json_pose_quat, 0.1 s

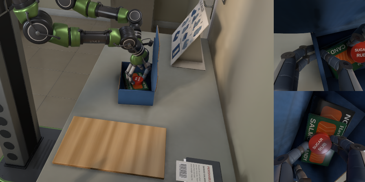R 560 -8 55, 0 0 -100, -77 -64 0, 48, tips 0 -33 145, 12 33 146, -12 33 147. L 569 99 61, 33 -7 -94, -20 -98 1, 6, tips 0 8 145, 12 -18 146, -12 -12 146. Base. Camera 642 -1070 757, -6 81 -59, 99 13 7
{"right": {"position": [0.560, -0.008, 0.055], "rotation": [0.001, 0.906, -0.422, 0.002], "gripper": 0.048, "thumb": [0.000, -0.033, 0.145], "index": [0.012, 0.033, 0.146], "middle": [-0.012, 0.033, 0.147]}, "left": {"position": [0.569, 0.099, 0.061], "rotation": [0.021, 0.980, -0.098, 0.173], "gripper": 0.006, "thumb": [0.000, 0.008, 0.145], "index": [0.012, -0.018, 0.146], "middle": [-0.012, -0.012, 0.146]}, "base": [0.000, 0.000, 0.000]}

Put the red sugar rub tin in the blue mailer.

{"right": {"position": [0.560, -0.008, 0.054], "gripper": 0.034, "thumb": [0.000, -0.027, 0.144], "index": [0.012, 0.027, 0.145], "middle": [-0.012, 0.027, 0.146]}, "left": {"position": [0.568, 0.099, 0.061], "rotation": [0.021, 0.980, -0.102, 0.172], "gripper": 0.000, "thumb": [0.000, 0.003, 0.142], "index": [0.012, -0.010, 0.144], "middle": [-0.012, -0.011, 0.145]}}
